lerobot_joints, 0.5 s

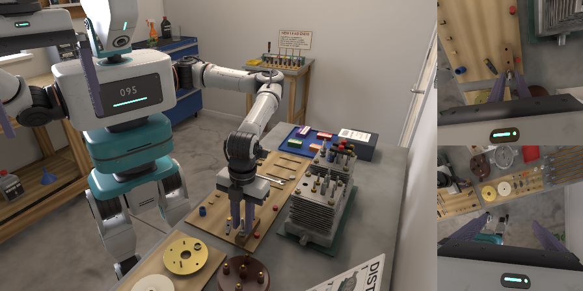R joints 151 28 -122 75 -41 107 -140, 420 -200 461, 0 0 -100, 0 -100 0, 128. L joints 89 30 -98 87 -90 82 -9, 503 138 67, 0 0 -100, 92 40 0, 27. Torso joints 390. Base. Camera 953 -205 652, -73 46 -50, 55 83 -5
{"right_j1.pos": 151.4, "right_j2.pos": 27.9, "right_j3.pos": -121.5, "right_j4.pos": 75.4, "right_j5.pos": -40.6, "right_j6.pos": 106.9, "right_j7.pos": -140.2, "right_grip.pos": 100, "left_j1.pos": 89.1, "left_j2.pos": 29.8, "left_j3.pos": -97.6, "left_j4.pos": 87.5, "left_j5.pos": -90.2, "left_j6.pos": 82.1, "left_j7.pos": -8.5, "left_grip.pos": 21, "t1.pos": 390.3, "forward.pos": 0.0, "left.pos": 0.0, "turn_left.pos": 0.0}

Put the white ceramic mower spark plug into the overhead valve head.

{"right_j1.pos": 151.4, "right_j2.pos": 27.9, "right_j3.pos": -121.5, "right_j4.pos": 75.4, "right_j5.pos": -40.6, "right_j6.pos": 106.9, "right_j7.pos": -140.2, "right_grip.pos": 100, "left_j1.pos": 87.9, "left_j2.pos": 29.7, "left_j3.pos": -98.2, "left_j4.pos": 87.2, "left_j5.pos": -91.2, "left_j6.pos": 80.8, "left_j7.pos": -8.5, "left_grip.pos": 0, "t1.pos": 390.3, "forward.pos": 0.0, "left.pos": 0.0, "turn_left.pos": 0.0}
